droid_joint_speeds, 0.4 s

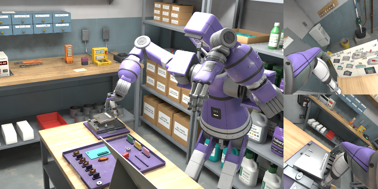R joints 70 115 -79 126 57 -79 140, 197 -560 89, -1 0 -100, -40 -92 0, 90, tips 15 -6 124, 24 98 125, 6 99 125, -10 43 56. L joints 125 25 -47 85 58 -114 43, 569 123 454, 0 0 -100, -100 0 0, 96, tips 15 12 123, 21 -106 124, 4 -106 125, -13 -107 122. Torso joints 417. Base. Camera 1483 503 834, -78 -52 -35, -57 82 4

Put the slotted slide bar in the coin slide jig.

[-0.01, -0.01, -0.01, -0.01, -0.02, 0.00, 0.03, 0.21, 0.000, 0.000, 0.000, 0.000, 0.000, 0.000, 0.000, 0.000, 0.000, 0.000, 0.000, 0.000, 0.00, 0.00, 0.00, 0.00, 0.00, 0.00, 0.00, 0.00, 0.000, 0.000, 0.000, 0.000, 0.000, 0.000, 0.000, 0.000, 0.000, 0.000, 0.000, 0.000, 0.000, 0.000, 0.000, 0.000]
